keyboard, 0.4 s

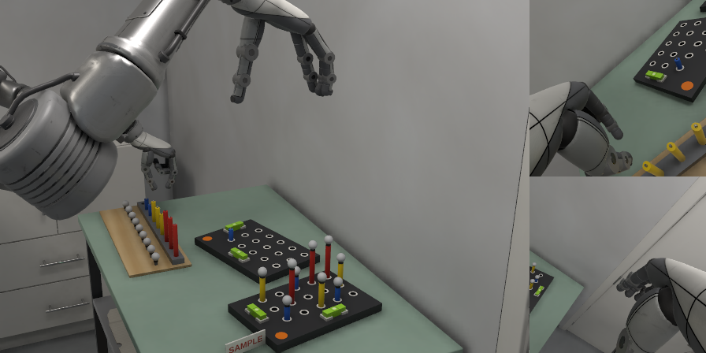R 17 228 941, 0 100 0, 92 0 40, 104, tips 9 -10 133, 25 112 135, 7 113 135, -11 113 131. L -273 671 1711, 1 100 1, -96 1 -28, 9, tips 16 -32 134, 16 -69 135, 7 -47 80, -11 -44 71. Base. Camera 792, 0 36 93, 100 0 0

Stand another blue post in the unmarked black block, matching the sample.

L> a30 f36 w21
